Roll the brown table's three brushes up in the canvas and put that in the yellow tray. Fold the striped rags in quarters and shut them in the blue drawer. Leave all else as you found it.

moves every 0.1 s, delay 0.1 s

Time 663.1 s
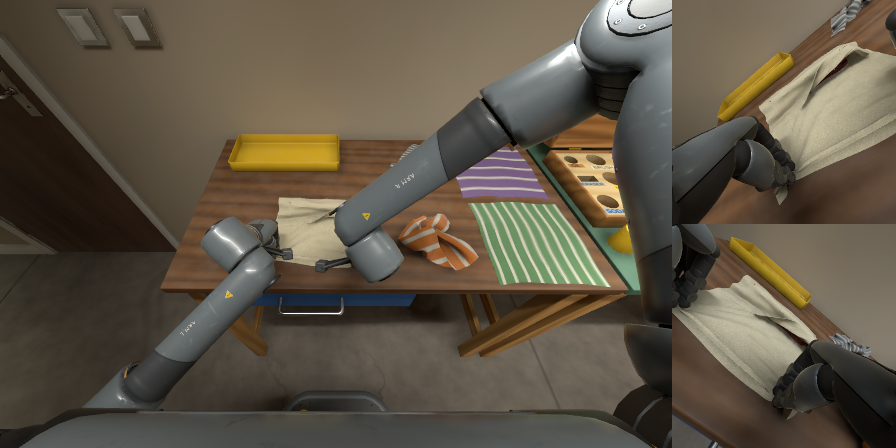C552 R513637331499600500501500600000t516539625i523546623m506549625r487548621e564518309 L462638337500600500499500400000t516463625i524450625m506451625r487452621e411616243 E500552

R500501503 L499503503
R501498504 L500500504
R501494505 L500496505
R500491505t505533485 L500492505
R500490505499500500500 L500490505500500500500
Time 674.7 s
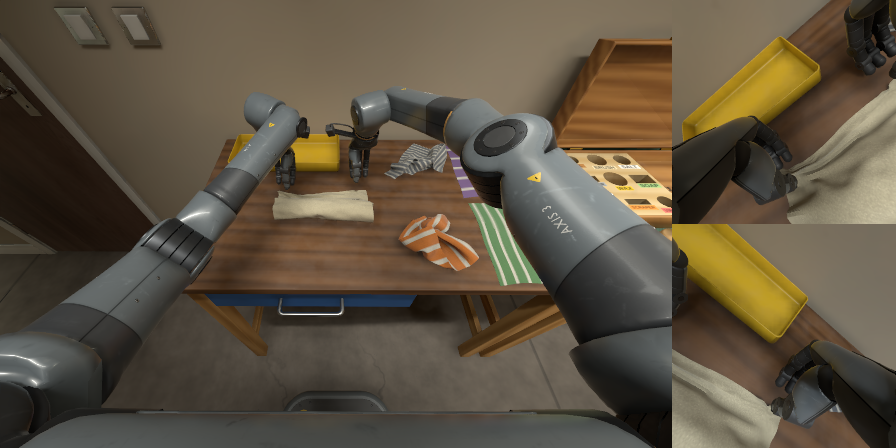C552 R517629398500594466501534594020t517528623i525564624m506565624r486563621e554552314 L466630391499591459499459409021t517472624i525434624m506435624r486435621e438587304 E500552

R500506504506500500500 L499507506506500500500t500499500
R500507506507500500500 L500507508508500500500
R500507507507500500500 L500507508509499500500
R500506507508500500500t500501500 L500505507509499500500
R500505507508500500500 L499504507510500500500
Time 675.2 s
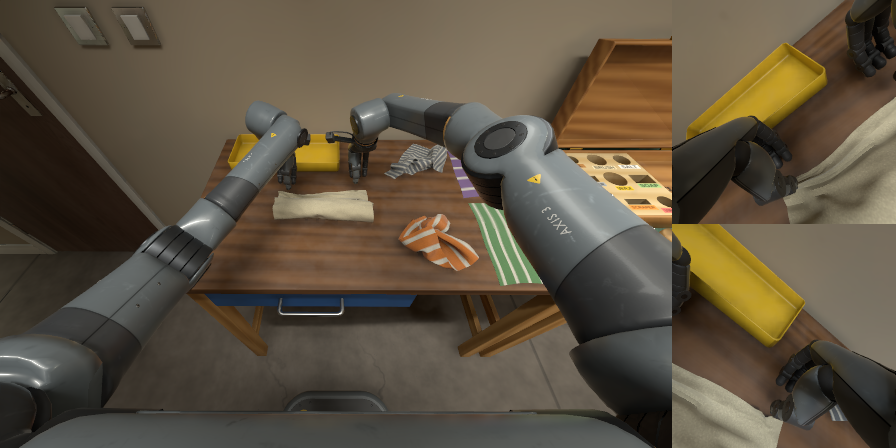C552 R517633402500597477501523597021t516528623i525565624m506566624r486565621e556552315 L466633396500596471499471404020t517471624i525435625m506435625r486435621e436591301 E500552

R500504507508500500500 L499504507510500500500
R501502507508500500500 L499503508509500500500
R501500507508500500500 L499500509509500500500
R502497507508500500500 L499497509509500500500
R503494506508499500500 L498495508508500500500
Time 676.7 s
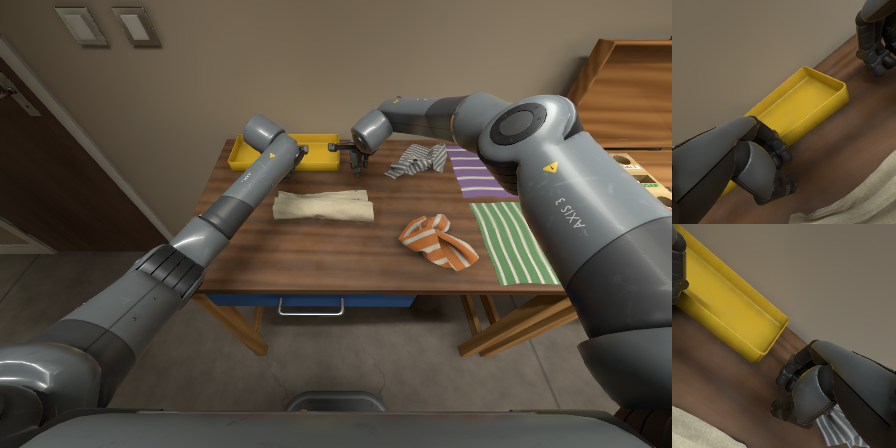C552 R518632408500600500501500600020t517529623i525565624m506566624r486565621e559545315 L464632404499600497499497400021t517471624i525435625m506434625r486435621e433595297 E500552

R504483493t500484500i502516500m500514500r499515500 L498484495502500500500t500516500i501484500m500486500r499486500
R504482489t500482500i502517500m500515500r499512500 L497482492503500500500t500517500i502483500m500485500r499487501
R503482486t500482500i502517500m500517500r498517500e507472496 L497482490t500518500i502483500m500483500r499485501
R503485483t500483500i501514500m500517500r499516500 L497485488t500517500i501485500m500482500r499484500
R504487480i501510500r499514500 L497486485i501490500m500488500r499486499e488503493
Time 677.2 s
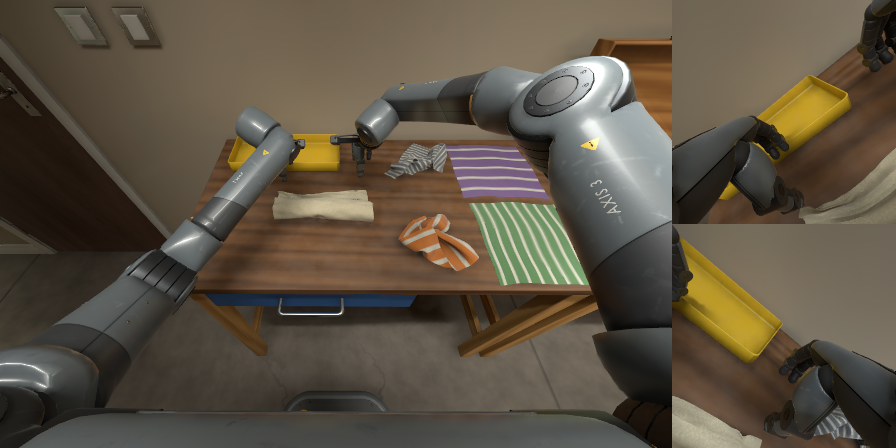C552 R520623403500600500501500600069t516504624i527590625m506589625r484587622e563532313 L463623400499600501499501400068t517496624i527410625m506411625r484413622e429597295 E500552

R504489477e512477493 L497488481r499492499
R503493475e514482493 L497491479
R502496475e511484493 L498494479
R503498476e511487493 L498497480
R503499477e512491494 L498500481
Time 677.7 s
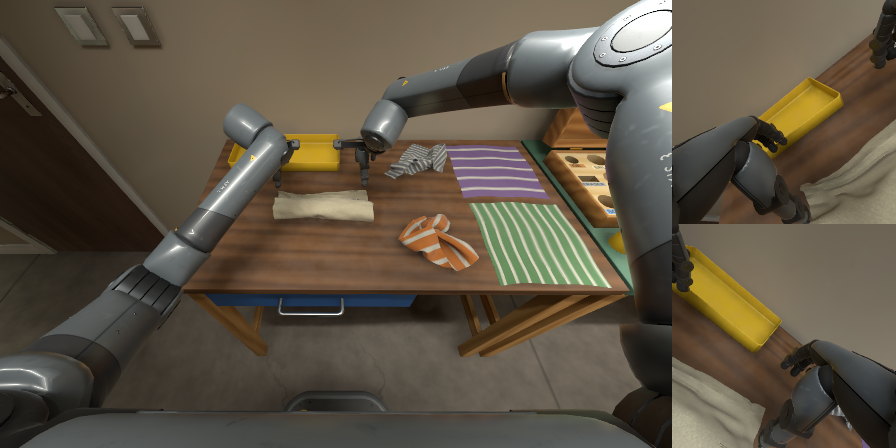C552 R522618390500600500501500600085t516496624i528597625m506597625r483598622e569521309 L462618389499600501499501400085t517504624i528403625m506403625r483403621e423601289 E500552

R502500477 L498501480
R501501477 L499501479
R501502476e508493495 L498502479
R501502476e512497495 L498502480
R501502481e509497496 L499502484
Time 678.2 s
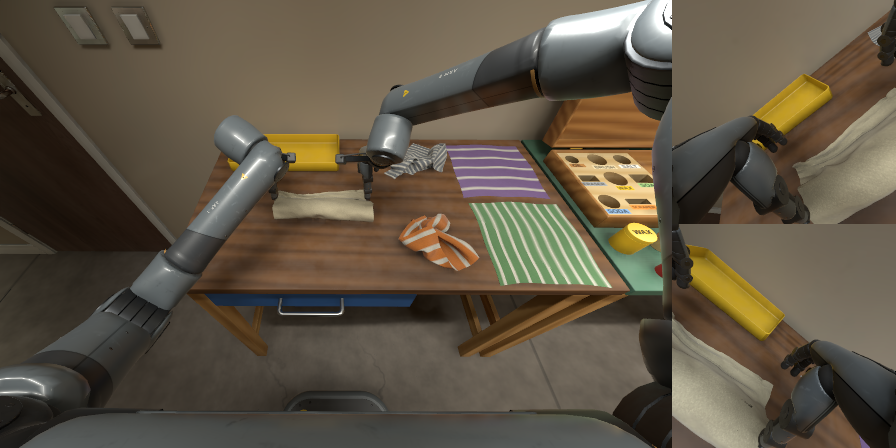C552 R522619377500600500501500600085t516496624i528597625m506597625r483598622e575517305 L461619378499600501499501400085t517504624i528403625m506403625r483403621e419606281 E500552

R501502487 L500502488
R500502494
R500501498500500500500 L500501498
hold
hold
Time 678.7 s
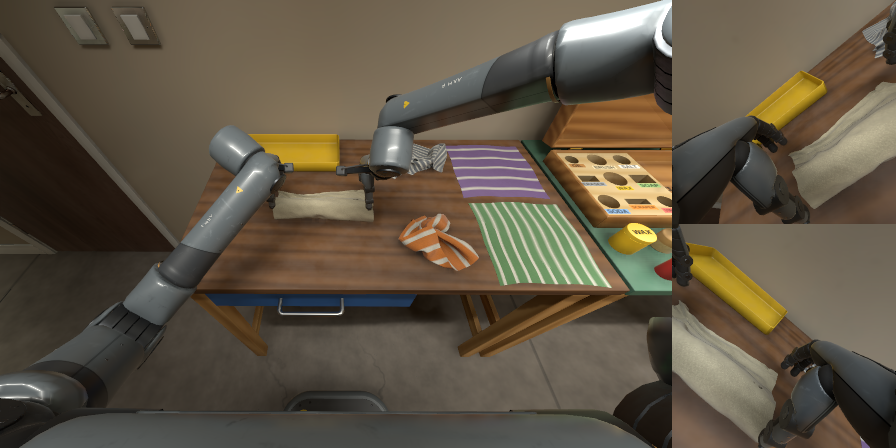C552 R523620372500600500501500600085t516496624i528597625m506597625r483598622e576516305 L461620374500600500499500400085t517504624i528403625m506403625r483403621e418607278 E500552

R500503499 L501503500
R499507498 L501507500
R498511497 L501511499
R498513496 L501513499
R499514496 L501514499
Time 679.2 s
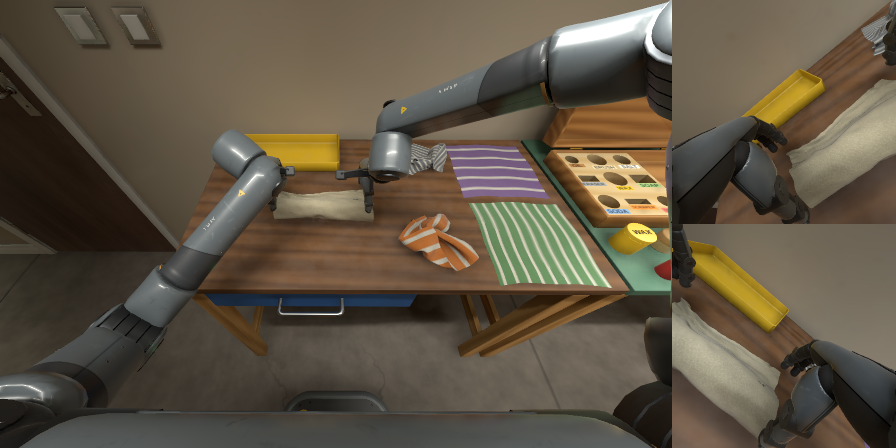C552 R522623371500600500501500600085t516496624i528597625m506597625r483598622e574518306 L461623374500600500499500400085t517504624i528403625m506403625r483403621e418608277 E500552

R499513497 L501515498
R499513499 L501515499
R500514499 L500514500
R500514500 L500514500
R500513500 L500514500
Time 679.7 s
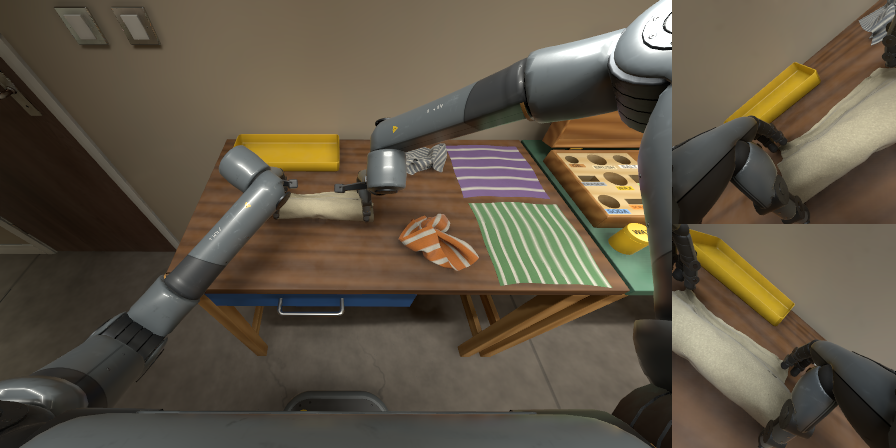C552 R522631370500600500501500600085t516496624i528597625m506597625r483598622e572522308 L461631373500600500499500400085t517504624i528403625m506403625r483403621e419610274 E500552

R500511500 L500511500
R500507500 L500507499
R500503500
R500501499 L500501500
hold
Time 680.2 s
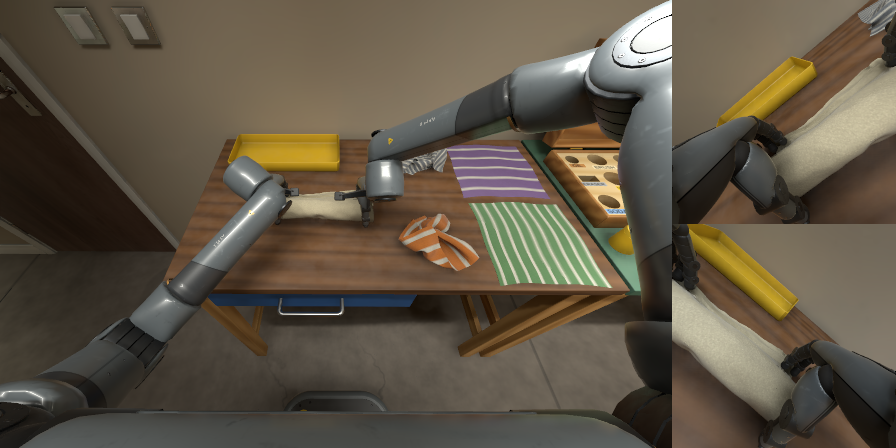C552 R522635371500600500501500600085t516496624i528597625m506597625r483598622e571524309 L461635373500600500499500400085t517504624i528403625m506403625r483403621e419610273 E500552

hold
Rt500502500i500497500m500497500r500499500 Lt500498500i500502500m500502500r500502500
R500500501t500505500i499495500m500495500r500497499 Lt500495500i500504500m500504500r500505500
Ri499495500m500495500r500496500 Li500504500m500504500
Rt500504500i499495500m500495500r500496500 Lt500496500i500504500m500505500r500505500
Rt500504500i499495500m500495500r500495500 Lt500496500i500504500m500505500r500505500
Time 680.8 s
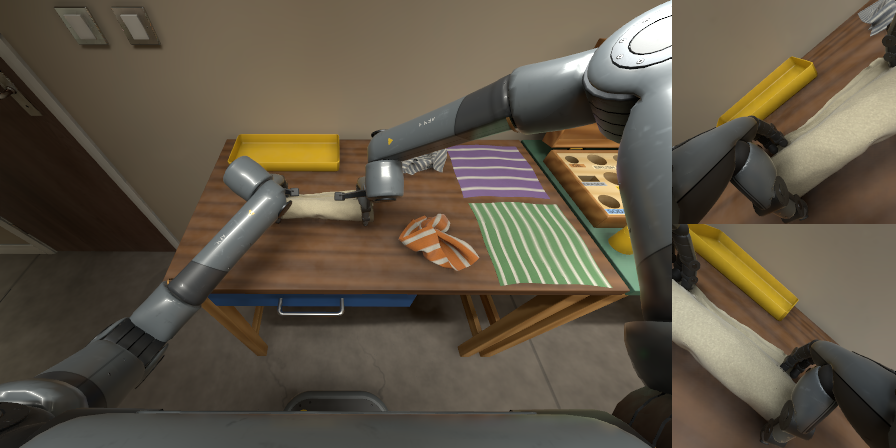C552 R522635371500600500501500600074t517501624i528591625m506591624r483594621e571524309 L461636373500600500499500400075t517499624i528408625m506407625r483408621e419610273 E500552

Rt500504500i499495500m500495500 Lt500496500i500504500m500505500r500505500
Rt500504500i499495500m500495500r500495500 Lt500496500i500504500m500505500r500505500
Rt500504500i499495500m500495500r500495500 Lt500496500i500504500m500505500r500505500
Rt500504500i500495500m500495500r500495500 Lt500496500i500504500m500505500r500505500
Rt500504500i500495500m500495500r500495500 Lt500496500i500504500m500505500r500505500
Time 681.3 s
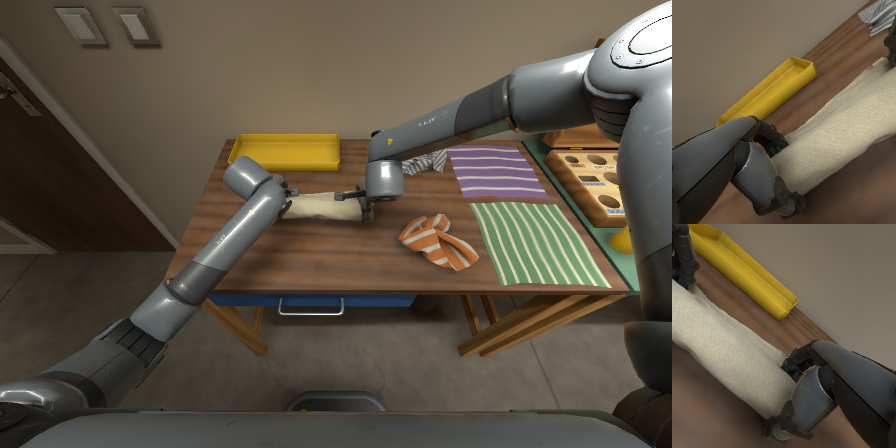C552 R522635371500600500501500600060t517507624i527583625m506584625r484586621e571524309 L461636373500600500499500400062t517493624i527414625m506415625r484416621e419610273 E500552

Rt500504500i500495500m500495500r500495500 Lt500496500i500505500m500505500r500505500
Rt500504500i500495500m500495500r500495500 Lt500496500i500505500m500505500r500505500
Rt500504500i500495500m500495500r500495500 Lt500496500i500505500m500506500r500505500
Rt500504500i500495500m500495500r500495500 Lt500496500i500505500m500506500r500505500
Rt500504500i500495500m500495500r500495500 Lt500496500i500505500m500506500r500505500
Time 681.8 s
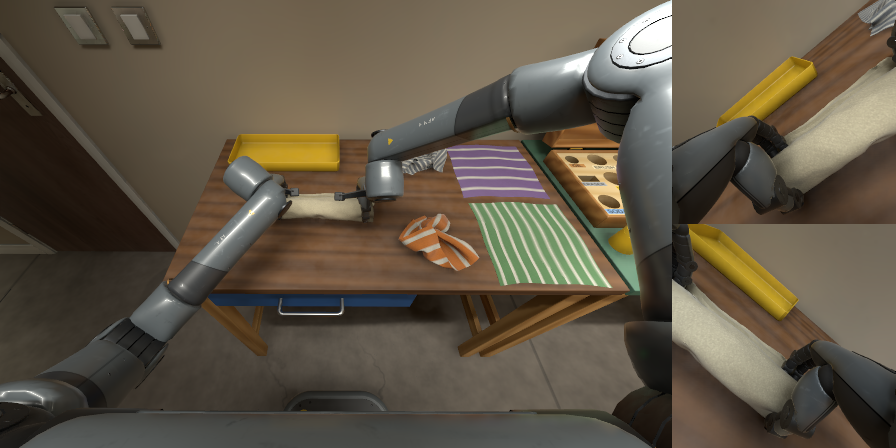C552 R522635371500600500501500600047t517512624i526575625m506576625r485578621e571524309 L461636373500600500499500400048t517487624i526421625m506424625r485424621e419610273 E500552

Rt500504500i500495500m500495500r500495500 Lt500496500i500505500m500506500r500505500
Rt500505500i500495500m500495500r500495500 Lt500496500i499505500m500506500r500505500
Rt500505500i500495500m500495500r500495500 Lt500495500i499505500m500506500r500505500
Rt500505500i500495500m500495500r500495500 Lt500495500i499505500m500506500r500505500
Rt500505500i500495500m500495500r500495500 Lt500495500i499506500m500506500r500505500
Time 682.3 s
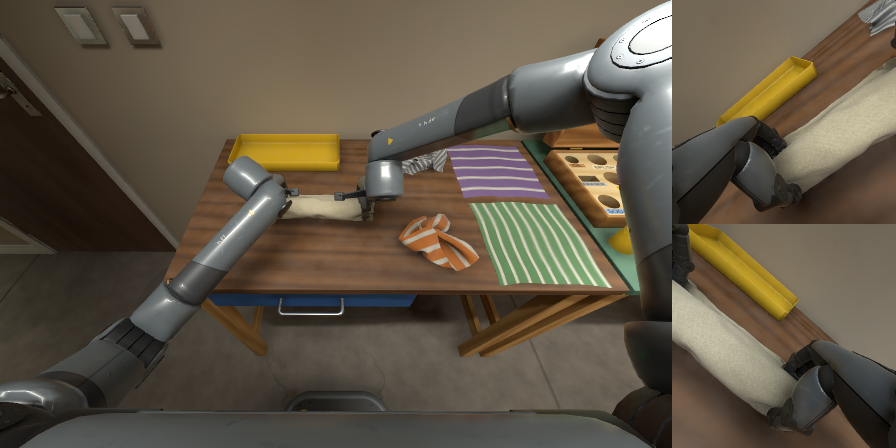C552 R522635371500600500501500600032t517519624i525568625m506568625r485571621e571524309 L461636373500600500499500400033t517481624i526429625m506433625r485431621e419610273 E500552

Rt500505500i500495500m500495500r500495500 Lt500495500i499506500m500506500r500505500
Rt500505500i500495500m500495500r500495500 Lt500495500i499506500m500506500r500505500
Rt500506500i500495500m500495500r500495500 Lt500494500i499506500m500506500r500505500
Rt500506500i499495500m500495500r500495500 Lt500494500i499506500m500506500r500505500
Rt500506500i499494500m500495500r500495500 Lt500494500i499506500m500506500r500505500
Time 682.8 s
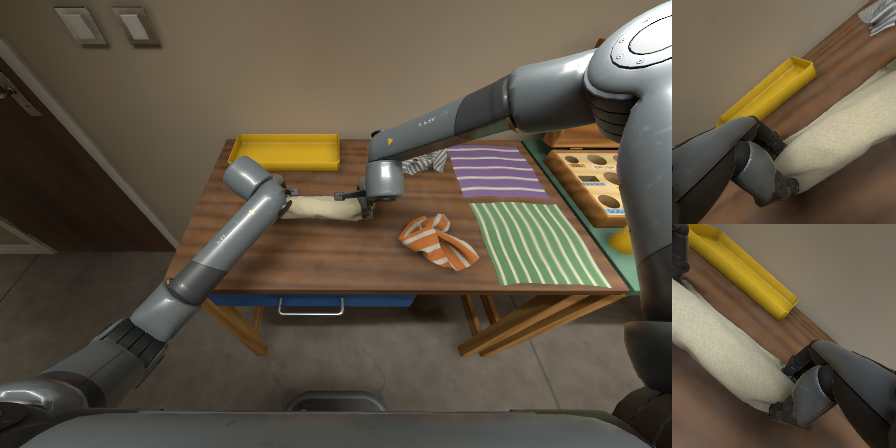C552 R522635371500600500501500600017t517527624i525560625m506560625r486563621e571524309 L461636373500600500499500400016t517473624i525438625m506443625r486439621e419610273 E500552

Rt500506500i499494500m500495500r500495500 Lt500494500i499507500m500506500r500505500
Rt500506500i499494500m500495500r500495500 Lt500494499i499507499m500506499r500505500
Rt500506500i499493500m500495500r500495500 Lt500494499i499507499m500506499r500506500
Rt500506500i499493499m500495500r500495500 Lt500495500i499506500r501506500
Rt500506500i499494499m500494500r500494500 Li500505499r501506500
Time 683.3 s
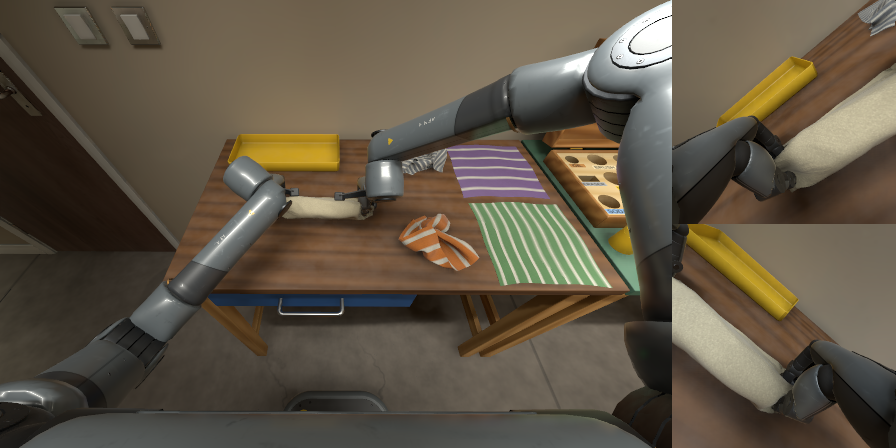C552 R522635371500600500501500600002t517535624i524552625m506553625r487555621e571524309 L461636373500600500499500400000t517465623i524448625m506452624r487448621e419610273 E500552

Rt500507499m500495499r501494500 Lt499496500i500505499r500505500
Rt500508497i500495498m500497498r501494500 Lt500494500m500501500
Rt502520493i499488495m500494496 Lt500493500
Rt503529488i499482492m500491495 Lt500495499i500502499
Rt504532486i498480491m500490495 Lt501486495i499509497m500504498
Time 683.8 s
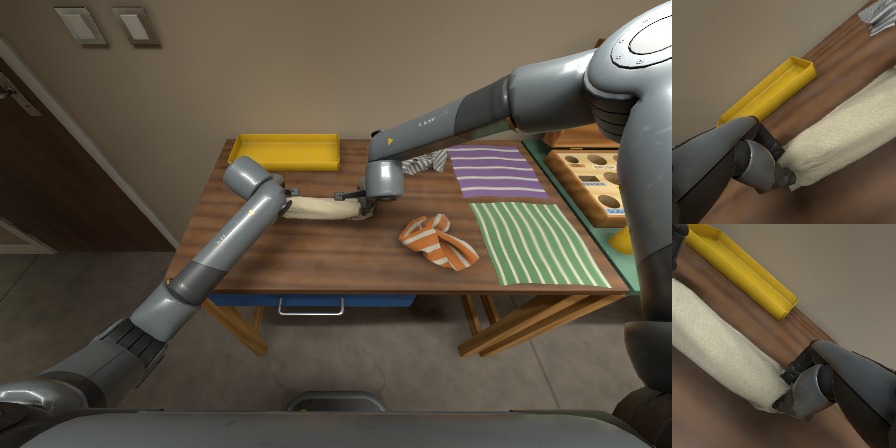C552 R522635371500600500501500600000t516536624i524551625m506551625r487548621e571524309 L461636373500600500499500400000t516463625i524448625m506451625r487452621e419610273 E500552

Lt503475490i499516493m500508496
Lt504468486i498521491m500510495
R500500500 Lt505469486
hold
R500500501
